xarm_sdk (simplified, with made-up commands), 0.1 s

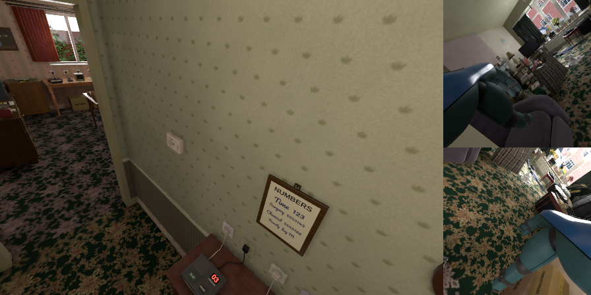R 211 -301 753, -1 -4 -100, 98 -19 0, 96, tips 15 -12 123, 21 106 124, 4 106 125. L 619 174 1035, 50 0 -86, -86 0 -50, 49, tips 15 -15 124, 21 -79 126, 4 -79 125. Base. Camera 1246 -2514 1914, -17 85 -50, 97 25 9
right.set_servo_cartesian([211.1, -300.8, 752.7, 179.8, 2.3, 78.9])
right.set_gripper_position(850)
right.move_thumb(15.1, -12.1, 123.1)
right.move_index(21.2, 105.7, 124.2)
right.move_middle(4.1, 106.3, 125.3)
left.set_servo_cartesian([618.6, 173.6, 1035.2, -149.7, 0.2, -90.0])
left.set_gripper_position(438)
left.move_thumb(14.6, -14.6, 124.5)
left.move_index(21.1, -78.8, 125.8)
left.move_middle(3.9, -79.3, 125.4)
base.move(0.0, 0.0, 0.0)

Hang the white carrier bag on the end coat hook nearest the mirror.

right.set_servo_cartesian([211.4, -300.8, 752.6, 179.9, 2.3, 78.9])
left.set_servo_cartesian([618.9, 173.9, 1035.0, -149.7, 0.2, -90.0])
base.move(60.0, -2.0, -3.8)
